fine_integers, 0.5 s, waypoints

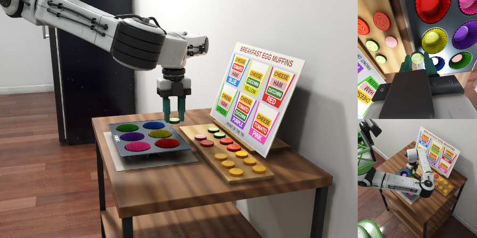R 701 116 76, 1 0 -100, -96 -28 -1, 35. Base. Camera 699 -1043 442, 1 95 -31, 100 -1 0
70107,11569,7621,-25074,18891,-122,3469,0,0,0

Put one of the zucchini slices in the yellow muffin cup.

65859,8027,5421,-25076,18944,-10,3353,48,52,-1
